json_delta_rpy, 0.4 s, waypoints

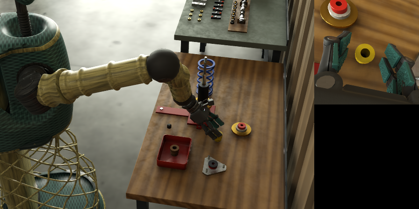R 817 -176 62, 65 -28 -71, -39 -92 0, 66. Base. Camera 279 -1698 1490, 13 77 -63, 98 -17 0

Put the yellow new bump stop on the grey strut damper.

{"arm": {"position": {"x": 12.2, "y": -5.6, "z": -13.4}, "rotation": {"roll": 0.0, "pitch": -0.1, "yaw": 0.1}}, "base": {"forward": 0.1, "left": 0.0, "turn_left": 0.0}}
